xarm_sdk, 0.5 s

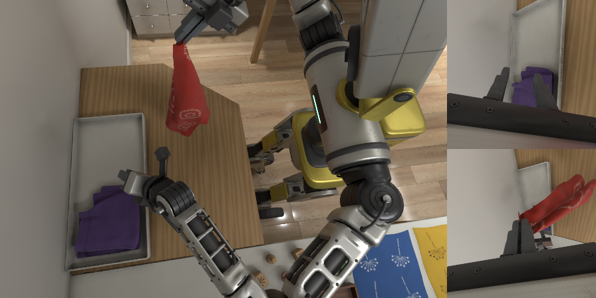R 412 -122 1309, 64 3 -77, -77 -4 -64, 3. L 575 89 1049, 60 -43 -68, -69 14 -71, 41. Base. Camera 402 242 1688, -11 -31 -94, -99 11 8
right.set_servo_cartesian([411.9, -122.1, 1308.6, -140.1, 0.1, -87.1])
right.set_gripper_position(19)
left.set_servo_cartesian([575.2, 88.9, 1049.1, -133.7, -12.2, -113.9])
left.set_gripper_position(314)
base.move(0.0, 0.0, 0.0)

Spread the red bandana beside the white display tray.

right.set_servo_cartesian([412.2, -119.6, 1309.0, -140.1, 0.0, -87.2])
right.set_gripper_position(0)
left.set_servo_cartesian([574.7, 91.7, 1049.1, -133.7, -12.2, -113.9])
base.move(0.0, 0.1, -1.3)
